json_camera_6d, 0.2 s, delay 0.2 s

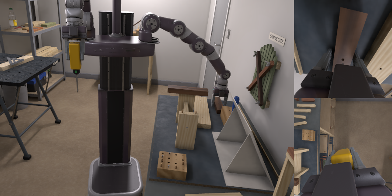R -295 -167 1028, 1 100 3, -99 1 -15, 46. L 484 47 1701, -6 91 40, -99 -9 6, 69. Base. Camera 1572, 6 -91 -41
{"right": {"position": [-0.295, -0.167, 1.028], "rotation": [0.147, 0.029, -0.989, -0.989, 0.010, -0.147], "gripper": 0.046}, "left": {"position": [0.484, 0.047, 1.701], "rotation": [-0.093, 0.398, -0.913, -0.994, -0.090, 0.062], "gripper": 0.069}, "base": [0.000, 0.000, 0.000]}

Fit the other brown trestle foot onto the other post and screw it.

{"right": {"position": [-0.295, -0.168, 1.028], "rotation": [0.147, 0.029, -0.989, -0.989, 0.010, -0.147], "gripper": 0.036}, "left": {"position": [0.484, 0.047, 1.702], "rotation": [-0.094, 0.399, -0.912, -0.994, -0.092, 0.062], "gripper": 0.010}, "base": [0.000, 0.000, 0.000]}
